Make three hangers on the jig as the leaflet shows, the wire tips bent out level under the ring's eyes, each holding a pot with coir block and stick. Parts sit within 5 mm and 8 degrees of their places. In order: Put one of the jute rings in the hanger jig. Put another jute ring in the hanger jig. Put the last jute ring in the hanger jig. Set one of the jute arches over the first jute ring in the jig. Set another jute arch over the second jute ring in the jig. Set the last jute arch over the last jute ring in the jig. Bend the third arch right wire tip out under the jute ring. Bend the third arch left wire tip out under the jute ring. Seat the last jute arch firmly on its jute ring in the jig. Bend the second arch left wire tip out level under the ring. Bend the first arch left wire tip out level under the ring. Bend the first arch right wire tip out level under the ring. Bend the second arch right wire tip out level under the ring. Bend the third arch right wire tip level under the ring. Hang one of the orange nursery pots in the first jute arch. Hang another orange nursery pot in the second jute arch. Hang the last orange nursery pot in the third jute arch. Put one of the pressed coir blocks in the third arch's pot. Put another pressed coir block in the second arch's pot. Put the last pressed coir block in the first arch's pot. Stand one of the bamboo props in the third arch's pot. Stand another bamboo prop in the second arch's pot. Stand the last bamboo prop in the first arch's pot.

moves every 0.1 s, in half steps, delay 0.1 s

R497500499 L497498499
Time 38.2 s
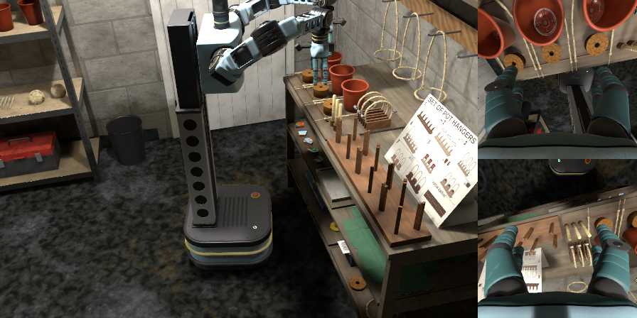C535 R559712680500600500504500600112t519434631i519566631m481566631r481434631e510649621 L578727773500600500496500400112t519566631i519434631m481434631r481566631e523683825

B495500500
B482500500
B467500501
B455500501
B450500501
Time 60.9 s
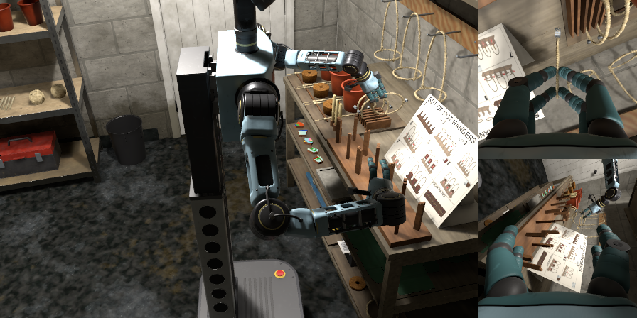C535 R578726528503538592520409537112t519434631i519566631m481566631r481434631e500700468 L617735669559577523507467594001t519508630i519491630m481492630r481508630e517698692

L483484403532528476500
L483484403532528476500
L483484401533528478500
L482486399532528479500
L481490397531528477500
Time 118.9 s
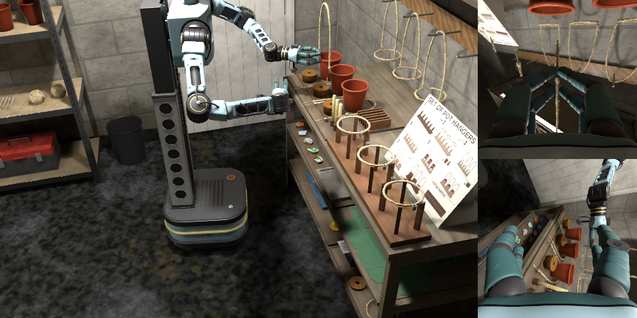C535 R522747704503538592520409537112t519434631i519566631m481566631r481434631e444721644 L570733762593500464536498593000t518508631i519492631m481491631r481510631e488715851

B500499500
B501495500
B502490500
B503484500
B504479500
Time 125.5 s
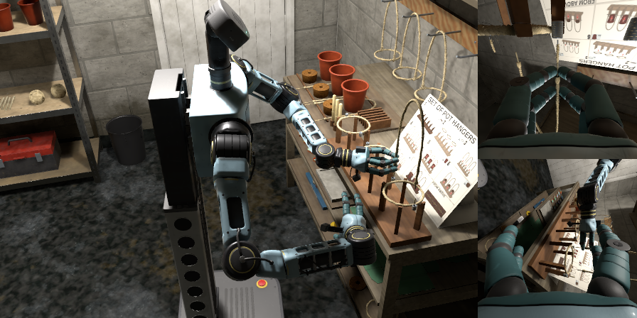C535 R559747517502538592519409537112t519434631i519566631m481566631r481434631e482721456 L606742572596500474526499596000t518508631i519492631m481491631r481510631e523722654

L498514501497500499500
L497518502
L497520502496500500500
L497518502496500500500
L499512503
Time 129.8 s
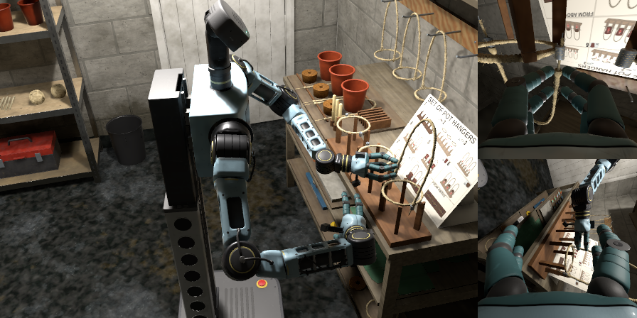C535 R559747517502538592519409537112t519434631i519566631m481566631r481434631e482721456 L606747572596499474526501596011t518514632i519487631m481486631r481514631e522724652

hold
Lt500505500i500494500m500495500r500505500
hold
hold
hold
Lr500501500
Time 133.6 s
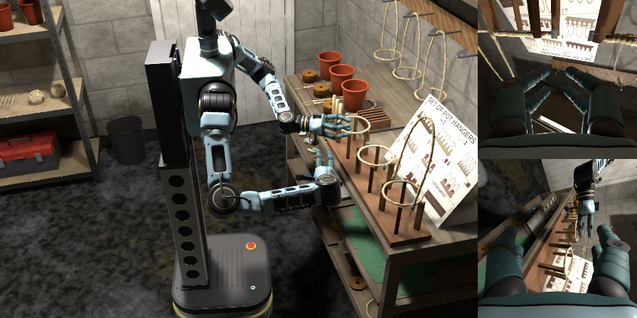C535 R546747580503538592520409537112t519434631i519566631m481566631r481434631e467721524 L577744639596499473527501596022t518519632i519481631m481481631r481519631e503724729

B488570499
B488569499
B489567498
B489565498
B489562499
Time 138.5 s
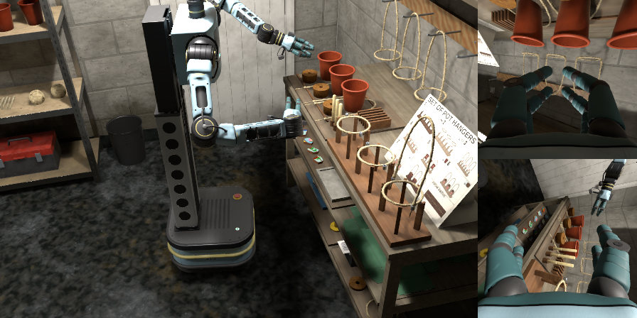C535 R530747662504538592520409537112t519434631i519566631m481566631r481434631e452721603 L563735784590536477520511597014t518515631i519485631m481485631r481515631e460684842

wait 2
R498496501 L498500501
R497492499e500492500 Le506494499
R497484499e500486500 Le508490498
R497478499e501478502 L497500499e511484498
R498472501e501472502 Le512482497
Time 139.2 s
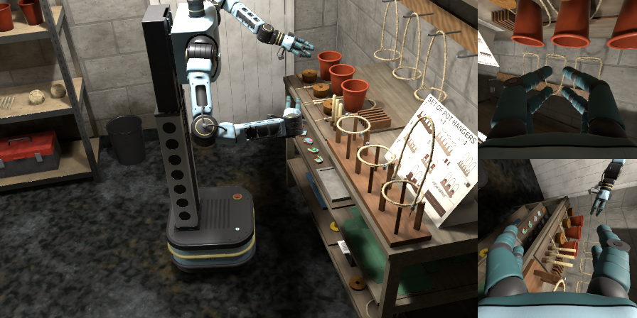C535 R530745662504538592520409537112t519434631i519566631m481566631r481434631e452719603 L563735784590536477520511597014t518515631i519485631m481485631r481515631e461683842

R498466501e503466501 Le514478496
R498462501e503462501 Le516476495
R497456499e502458499 Le518474494
R497452499e500454500 L498500501e518472494
R497448499e500450500 Le519472493
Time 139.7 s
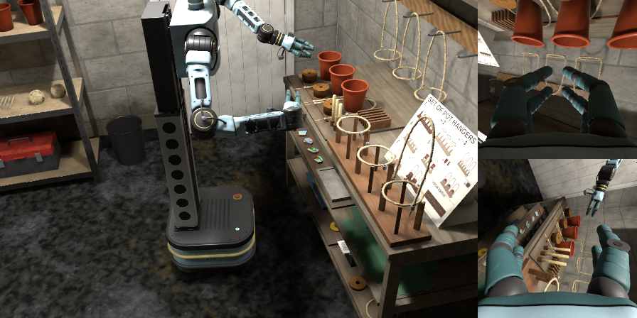C535 R530737662504538592520409537112t519434631i519566631m481566631r481434631e452711603 L563736784590536477520511597014t518515631i519485631m481485631r481515631e464678841

R498446501e503448501 Le521470492
R498444501e503446501 Le520470491
R498442501e503444501 Le520470491
R497440499e500444500 Le521470488
R497440499e500444500 Le519472489
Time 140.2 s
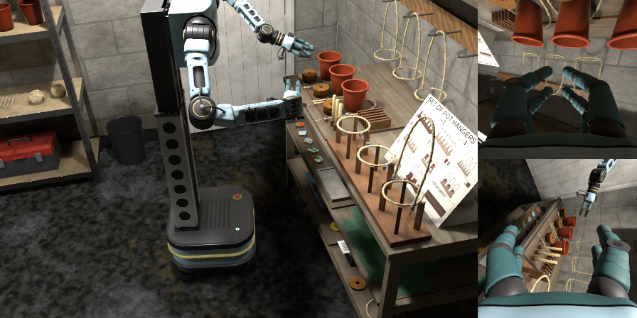C535 R530725662504538592520409537112t519434631i519566631m481566631r481434631e452700602 L563736784590536477520511597014t518515631i519485631m481485631r481515631e468672840

R497442499e502446499 Le519472489
R497446499e503448501 L497498499e518474487
R498448501e503448501 Le518474487
R498452501e501448502 Le517474485
R498456501e502452503 Le515476486
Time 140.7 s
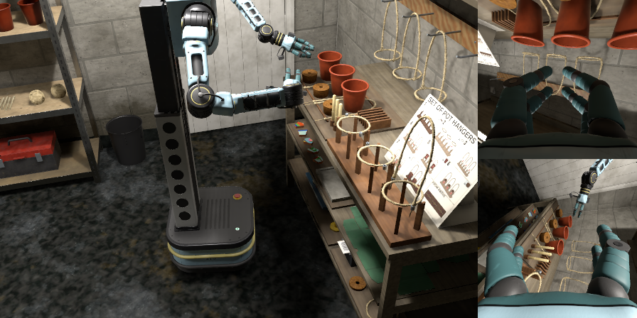C535 R530714662504538592520409537112t519434631i519566631m481566631r481434631e452689602 L563736784590536477520511597014t518515631i519485631m481485631r481515631e471666837

R497462499e501458502 Le513480487
R497466499e501466502 Le510484489
R497472499e503474501
R497478499e503480501 L498496501
R497484499 L498496501
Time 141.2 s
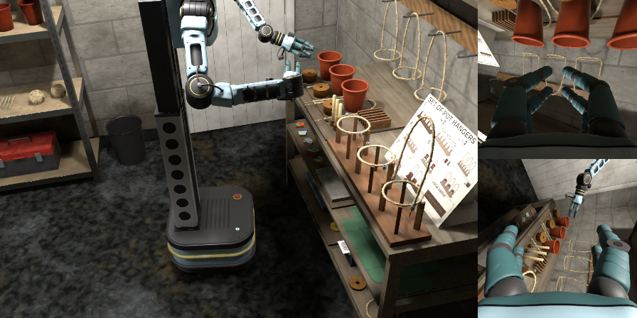C535 R530708662504538592520409537112t519434631i519566631m481566631r481434631e452683603 L563736784590536477520511597014t518515631i519485631m481485631r481515631e473663835

hold
R498496501
hold
hold
L499498505500498504500
L498500513501498509500
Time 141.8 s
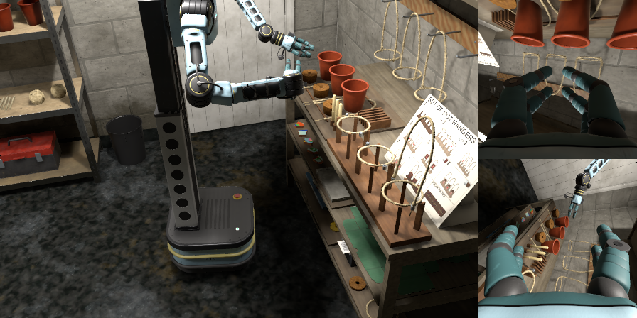C535 R530707662504538592520409537112t519434631i519566631m481566631r481434631e452681603 L563735784590537478520511597014t518515631i519485631m481485631r481515631e473662835

R497498499 L498500517500496512500
L498500520499496514500
L498504520500496523500
L497508523500494532500
L497508518500494535500
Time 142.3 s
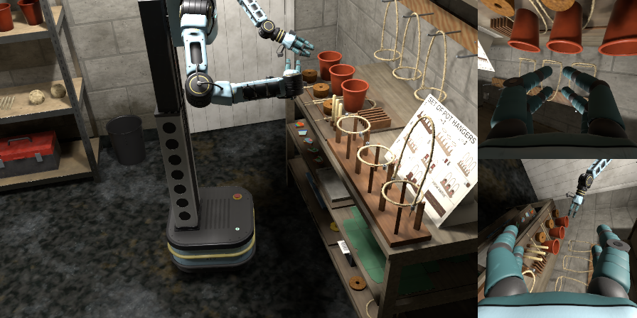C535 R530707662504538592520409537112t519434631i519566631m481566631r481434631e452681603 L563736788586546480516513598014t518515631i519485631m481485631r481515631e473660836

L497508511499496531500e520466502
L497506502499498526500e533462497
L497508495497498523500e557446487
L498504504501496518500e566432482
L498500513503496512500
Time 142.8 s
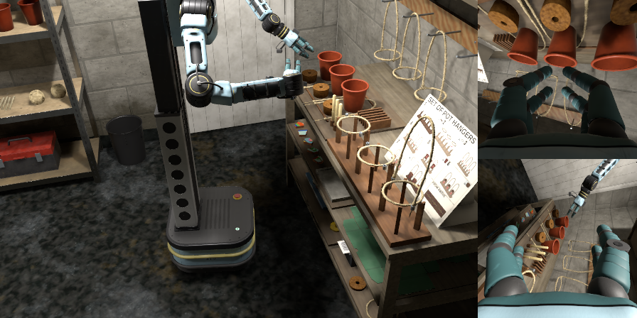C535 R530707662504538592520409537112t519434631i519566631m481566631r481434631e452681603 L562739788575563481510517598014t518515631i519485631m481485631r481515631e481650835

hold
hold
hold
L498500501
L499502498e510496494
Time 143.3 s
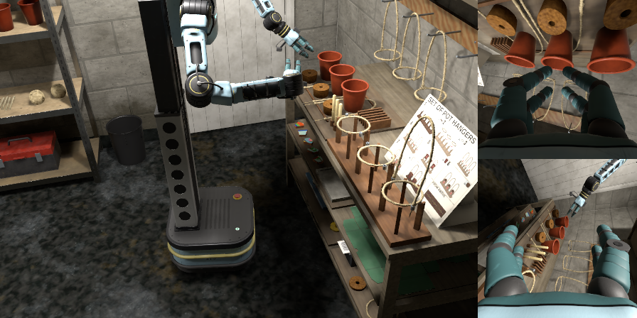C535 R530707662504538592520409537112t519434631i519566631m481566631r481434631e452681603 L562739790573566483508516598014t518515631i519485631m481485631r481515631e483646835

L500504500500500507500e537470480
L499504503499500510500e539466479
L499502505
L499500505500498504500
L497498502
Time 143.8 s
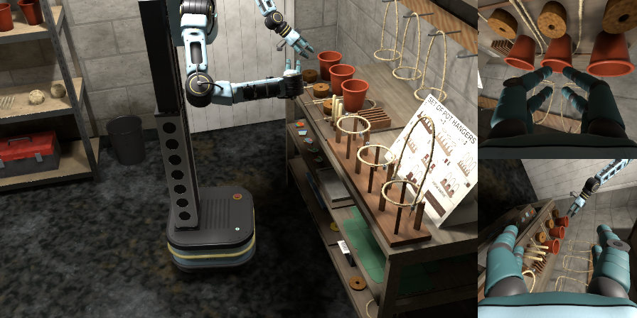C535 R531707662504538592520409537112t519434631i519566631m481566631r481434631e452681603 L563740791571569483508517598014t518515631i519485631m481485631r481515631e488642832

hold
hold
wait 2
L501496490497504499500
L508492470492508498500
L514486445485514495500
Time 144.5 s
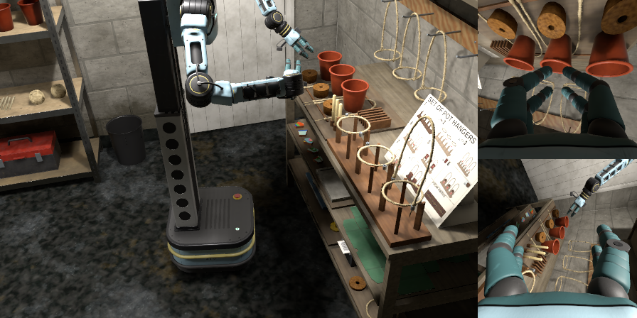C535 R531707662504538592520409537112t519434631i519566631m481566631r481434631e452681603 L563740791570569483508517598014t518515631i519485631m481485631r481515631e488642832

L519480417479522492500
L522472392474528492500
L521466374468534493500
L518460364466538494500
L512458363467542496500
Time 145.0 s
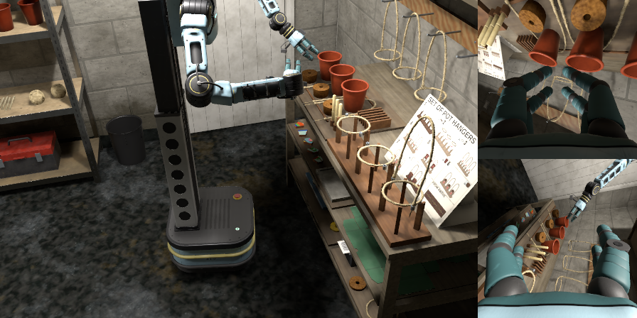C535 R530707662504538592520409537112t519434631i519566631m481566631r481434631e452681603 L567735770568561459526532591014t518515631i519485631m481485631r481515631e491648830

L507456370472544500500
L504458389480542505500e499564482
L505464414493538511500e498562480
L511474447506530518500e495564480
L520486491520516523500e491568477
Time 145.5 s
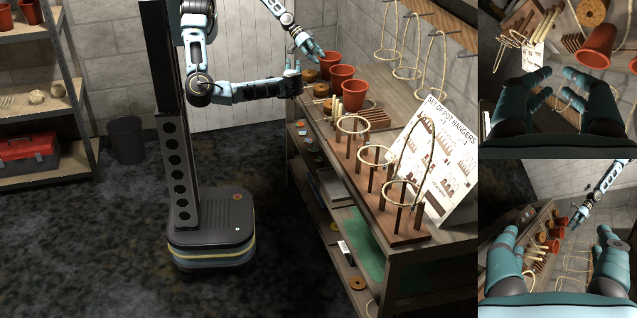C535 R530707662504538592520409537112t519434631i519566631m481566631r481434631e452681603 L569726745550555433549546574014t518515631i519485631m481485631r481515631e491660826

L529494534533502529500e491562477
L535496579542488536500e492556475
L531494616548476542500e495548475
L518490640548466546500e495542475
L499486649546460550500e497536476
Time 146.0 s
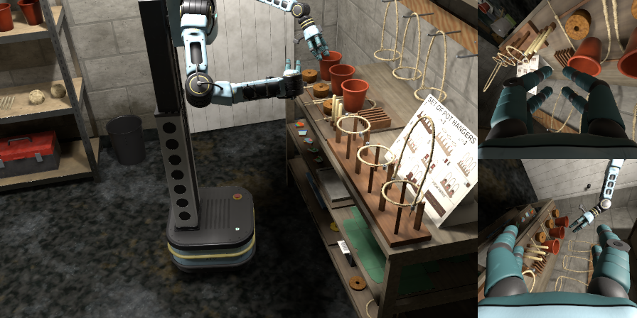C535 R530707662504538592520409537112t519434631i519566631m481566631r481434631e452681603 L574726753536576447540539583014t518515631i519485631m481485631r481515631e489669822

L480482647539458551500e498532478
L463478638535458551500e501528478
L452478623528458548500e501524481
L445480604524462544500e501520481
L448482584519468540500e502516483
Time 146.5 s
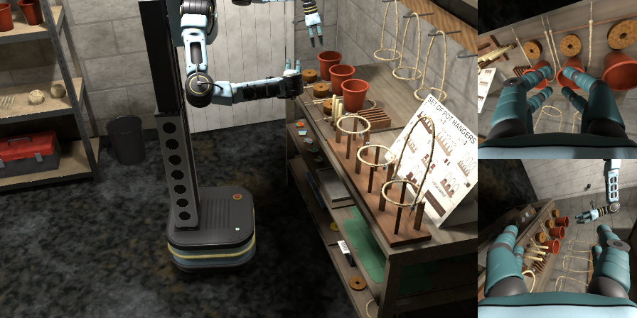C535 R530707662504538592520409537112t519434631i519566631m481566631r481434631e452681603 L570723783516596478503522597014t518515631i519485631m481485631r481515631e488676819

L454484564515474533500e504512486
L465488544509482523500e506508490
L478492522505490513500
L489494509
hold
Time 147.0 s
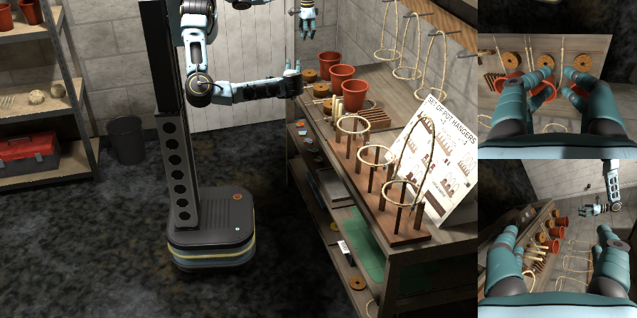C535 R530707662504538592520409537112t519434631i519566631m481566631r481434631e452681603 L561721797498599488481511598014t518515631i519485631m481485631r481515631e487678817

hold
hold
hold
R498506501e503508501 L498506501e503506498
R498516501e503518501 L498516501e503518498
R498532501e503534501 L498532501e503532498
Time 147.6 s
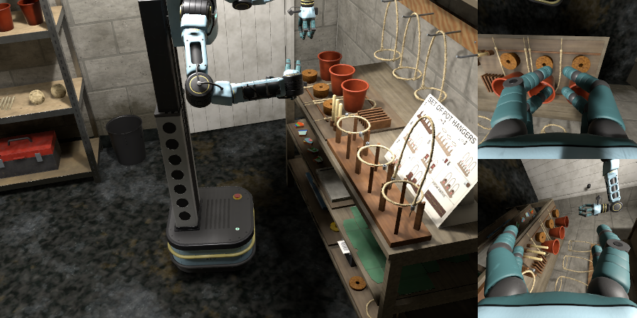C535 R530707662504538592520409537112t519434631i519566631m481566631r481434631e452681603 L561721797497599489481510598014t518515631i519485631m481485631r481515631e488679817

R497546499e503546501 L497546499e503544498
R497560499e502556503 L497560499e501554497
R497562499e502558503 L497562499e501556497
R498560501e502558503 L498560501e502556496
R498556501e503554501 L498554501e503554498
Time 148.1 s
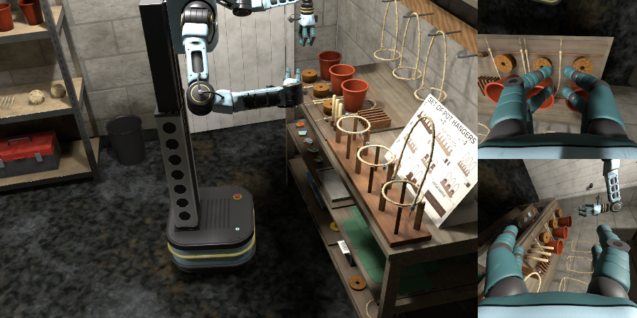C535 R531718662504538592520409537112t519434631i519566631m481566631r481434631e452693603 L561732797497599489481510598014t518515631i519485631m481485631r481515631e488690816

R498554501e503554501 L498554501e503554498
R497554499e503554501 L497554499e503554498
R497550499e502554499 L497550499e503552498
R497552499e503554501 L497552499e503554498
R498552501e503554501 L497552499e503552498
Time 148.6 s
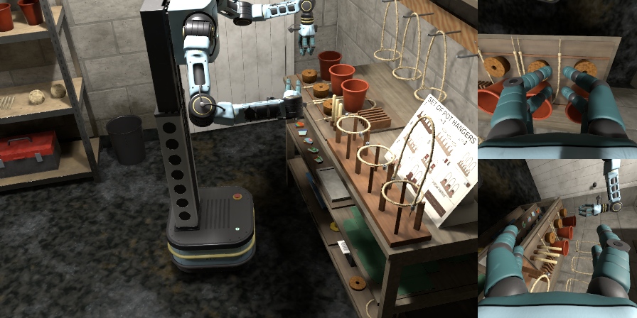C535 R531729662504538592520409537112t519434631i519566631m481566631r481434631e452701603 L561742797497599489481510598014t518515631i519485631m481485631r481515631e487699816

R498552501e503554501 L498552501e503552498
R498552501e503554501 L498552501e503552498
R497550499e502554499 L498548501e503552498
R497550499e502554499 L497550499e502552499
R497546499e502552499 L497548499e504552500
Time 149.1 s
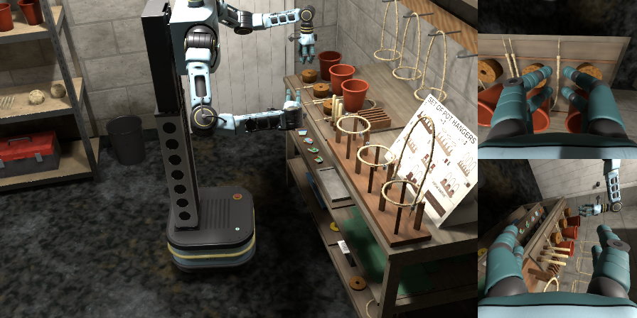C535 R531739662504538592520409537112t519434631i519566631m481566631r481434631e452712603 L561753797497599489481510598014t518515631i519485631m481485631r481515631e488709816

R498538501e501550497 L497540499e504548500
R498524501e501534497 L498524501e504534500
hold
hold
hold
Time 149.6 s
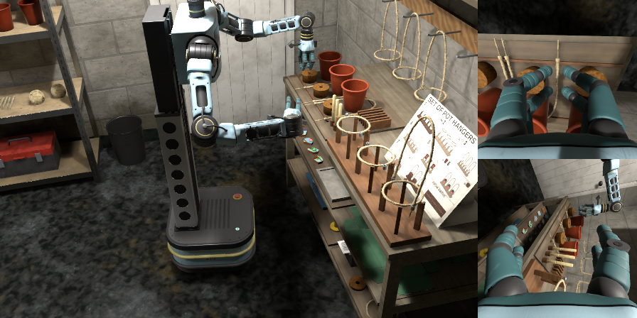C535 R531746662504538592520409537112t519434631i519566631m481566631r481434631e452721603 L561760797497599489481510598014t518515631i519485631m481485631r481515631e488718817

L497504499
L497522499
L498544497500502500500
L499566494
L498580492500502500500
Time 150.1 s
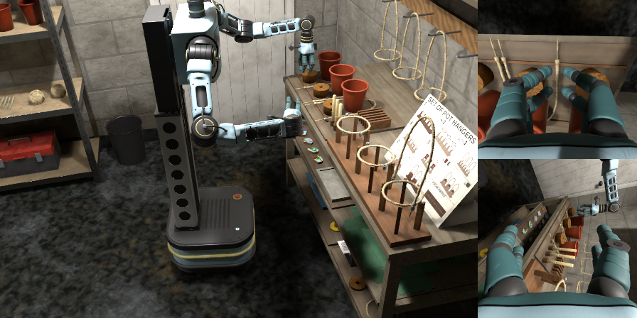C535 R531747662504538592520409537112t519434631i519566631m481566631r481434631e452721603 L561766796497599489481510598014t518515631i519485631m481485631r481515631e487720816

L497584490500502500500
L498580492
L498564492
L497548495
L498536497
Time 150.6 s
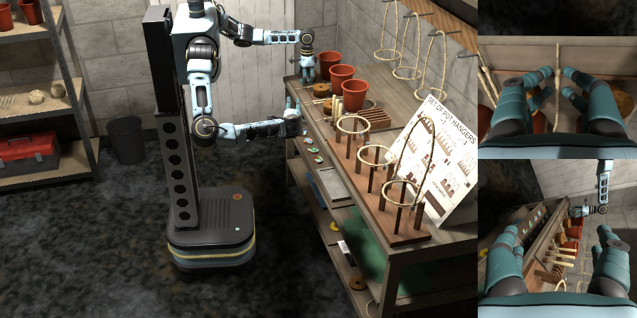C535 R531747662504538592520409537112t519434631i519566631m481566631r481434631e452721603 L561780795496599489482511598014t518515631i519485631m481485631r481515631e487723813

L496530498t500495500i500505500m500505500r500495500
L498526497
L496522498t500495500r500495500
L497514499t500495500i500505500m500505500r500495500
L497506499t500495500i500505500m500499500r500501500
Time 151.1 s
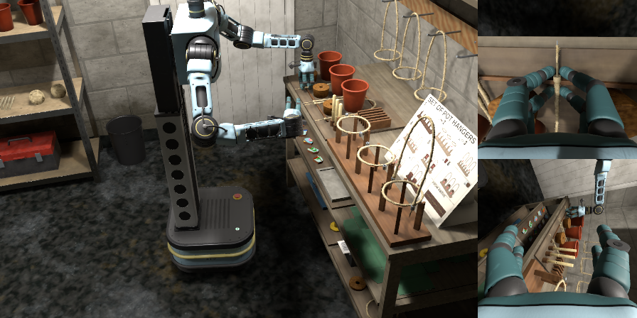C535 R531747662504538592520409537112t519434631i519566631m481566631r481434631e452721603 L560786794497599489482510598003t518509631i519490631m481489631r481510631e487724811

L499492498494500501500t500495500i500502500r500501500
R498500501 L499480498489500504500t500499499i500501499m500503499r500497499
L500468500484500505500
L500462500483500503500m500503499
L503464501481500504500i500503498r500498499
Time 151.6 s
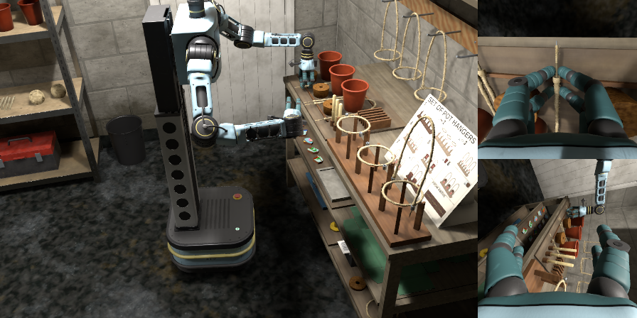C535 R531747662504538592520409537112t519434631i519566631m481566631r481434631e452721603 L561783794495598483482516597002t518508631i519490631m481489631r481510631e487724811

L507466500480500502500i500503499
L518472503479498501500i500502499
L529476506478498499500
L538482510477498497500
L543484510479498496500
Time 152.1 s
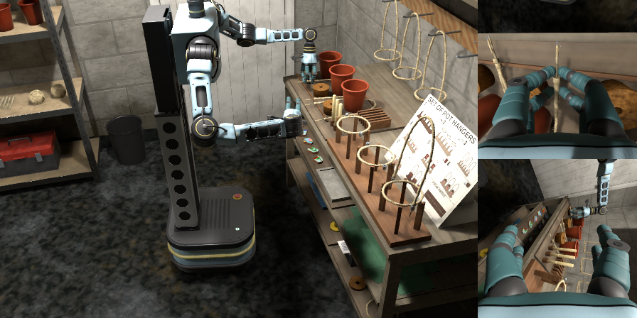C535 R531747662504538592520409537112t519434631i519566631m481566631r481434631e452721603 L564777794494595469481529594002t518508631i519490631m481488631r481510631e490721811

L540486509479496496500r500499500
L536486509481496495500
L524490505m500503499
hold
hold
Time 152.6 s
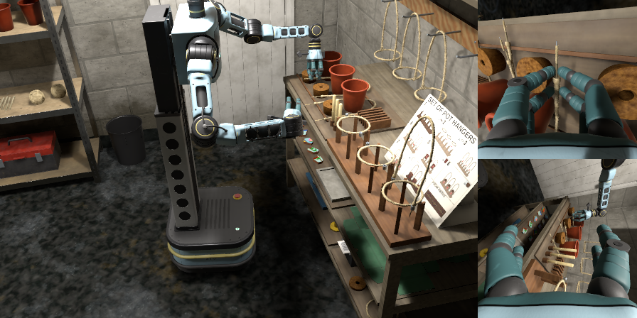C535 R531747662504538592520409537112t519434631i519566631m481566631r481434631e452721603 L572775795497590457480542589002t518508631i519490631m481488631r481510631e498716807

hold
L498498501
hold
Lt500498499i500505498m500505498r500496498
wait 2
Lm500505498r500496499
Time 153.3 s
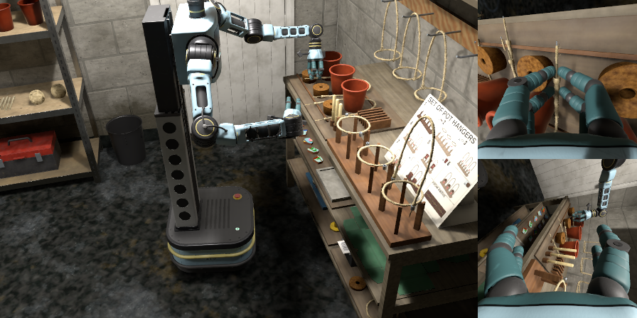C535 R531747662504538592520409537112t519434631i519566631m481566631r481434631e452721603 L572775795497590457480542589001t518508631i519491631m481489631r481509631e499716807

hold
hold
L498500501501500497500
L497504499503500489500
L497504499506502483500
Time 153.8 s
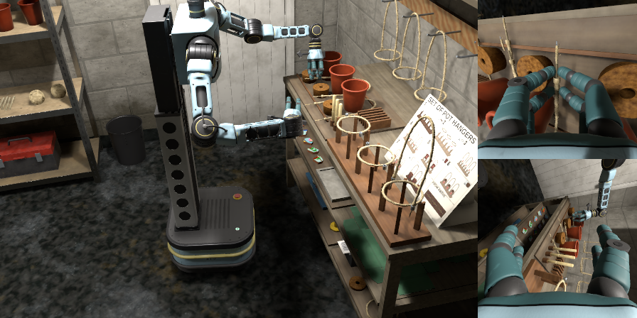C535 R531747662504538592520409537112t519434631i519566631m481566631r481434631e452721603 L572775795498590457480542589001t518508630i519491631m481489631r481509631e498716807

L495506499508502479500
L496506500509502476500
L496508498509502476500
L497506499507502477500
L496504500506502475500
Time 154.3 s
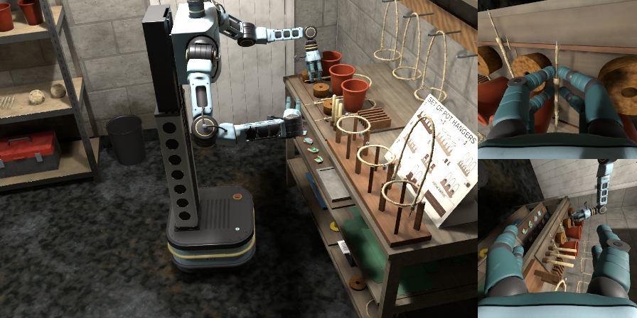C535 R530747662504538592520409537112t519434631i519566631m481566631r481434631e452721603 L572776795511592462488539591001t518507630i519491631m481489631r481509631e490721811

L493504500503502473500
L491502501500502472500
L489502502497502472500
L489502502494502471500
L489502502495502473500
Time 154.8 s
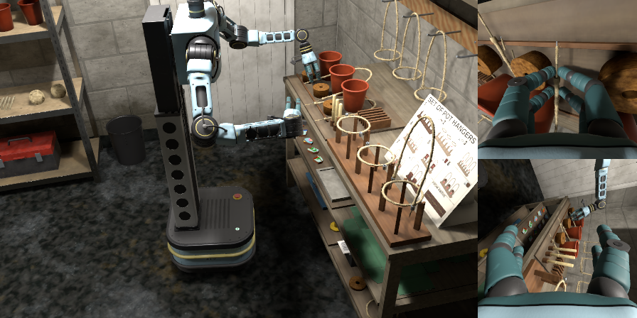C535 R530747662504538592520409537112t519434631i519566631m481566631r481434631e452721603 L572777795528589463496539592001t518507630i519491631m481489631r481509631e481725815

L489500502496502474500
L489498502497502476500
L489496502499502475500
L488496500500502477500
L490494499501502478500
